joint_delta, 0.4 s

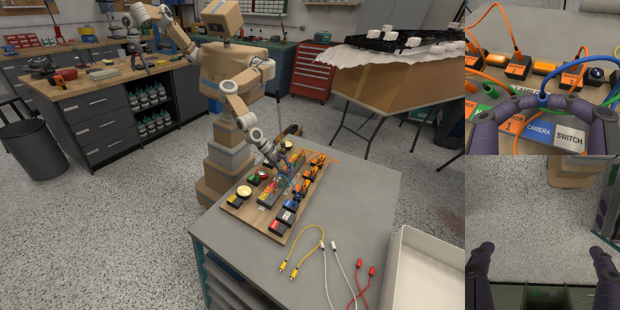R joints 147 10 -146 67 -85 64 31, 430 -291 1224, 2 0 -100, 0 100 0, 126, tips 0 -74 146, 0 74 147. L joints 82 -15 107 84 28 23 31, 350 623 915, -23 74 -63, 96 29 -1, 8, tips 0 13 131, 0 -11 132. Torso joints 527. Base. Camera 1089 846 1551, -64 -48 -60, -60 80 0

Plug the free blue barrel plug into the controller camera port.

Ri500500500 L506525498492513490482492t500489493i500518489 B500500500
